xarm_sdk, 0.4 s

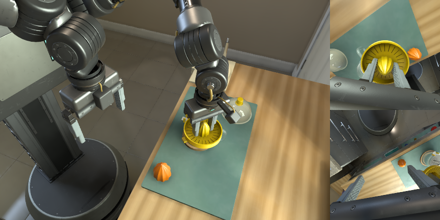R 457 -5 306, 0 0 -100, 0 100 0, 110. L 602 220 162, 1 0 -100, -45 -89 0, 39. Base. Camera 803 -196 762, -42 51 -76, 77 63 0
right.set_servo_cartesian([457.4, -5.2, 306.1, 180.0, 0.0, 180.0])
right.set_gripper_position(850)
left.set_servo_cartesian([601.6, 220.3, 162.0, -179.8, -0.3, -26.9])
left.set_gripper_position(298)
base.move(0.0, 0.0, 0.0)

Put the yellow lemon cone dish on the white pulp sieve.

right.set_servo_cartesian([457.0, -5.0, 306.3, 180.0, 0.0, 180.0])
left.set_servo_cartesian([568.0, 270.7, 156.1, -180.2, -0.2, -67.5])
left.set_gripper_position(0)
base.move(0.1, 0.0, 0.0)
